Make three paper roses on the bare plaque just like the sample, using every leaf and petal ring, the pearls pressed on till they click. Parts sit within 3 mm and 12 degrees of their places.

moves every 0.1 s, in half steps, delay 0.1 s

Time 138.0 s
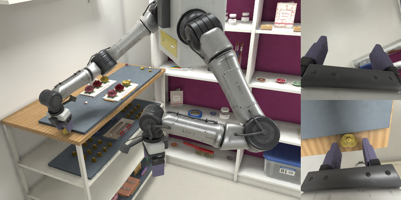C526 R393677538513596525591498459047e438614588 L495659446500600500474500597094e575623433

hold
hold
R496502503498500499500
R495504506497502496500
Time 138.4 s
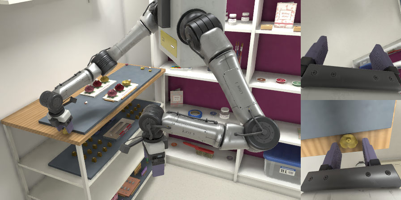C526 R393678538512596524591498459047e438614588 L495659446500600500474500597094e575623433

R495508506
R498512504
R504516502
R504514502
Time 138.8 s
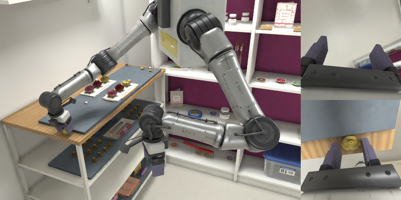C526 R392680539514596523591497459047e438615588 L495659446500600500474500597094e575623433

R501510503
hold
R500500500
R501500498500500500497
R500500500
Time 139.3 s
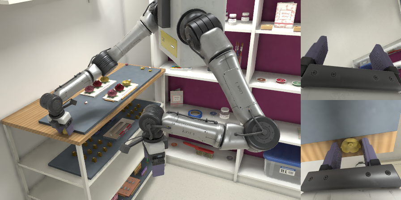C526 R392681540514596523591497459047e438615588 L495659446500600500474500597094e575623433

hold
hold
R500500500500500500497
hold
